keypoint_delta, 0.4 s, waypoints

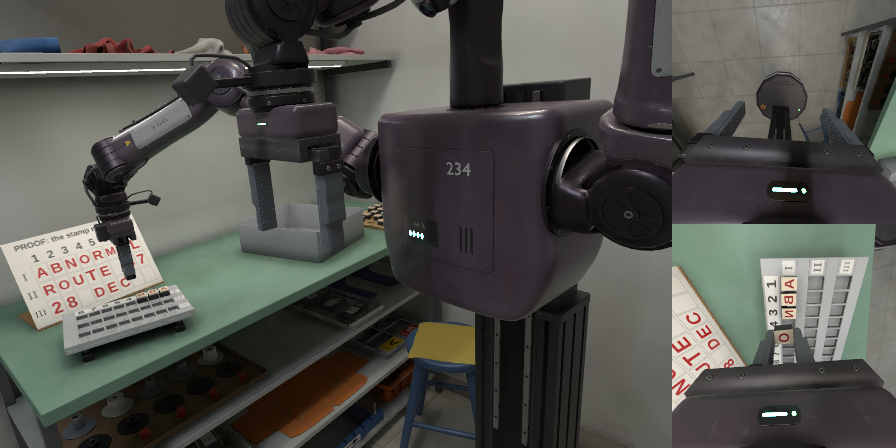R -505 338 957, 2 100 0, 59 -2 -81, 26. L -51 126 439, 0 100 0, -62 0 78, 110. Base. Camera 469, -2 27 96, 100 8 0

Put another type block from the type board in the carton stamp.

R497535486504501494492501501 L500500501500500499500500499
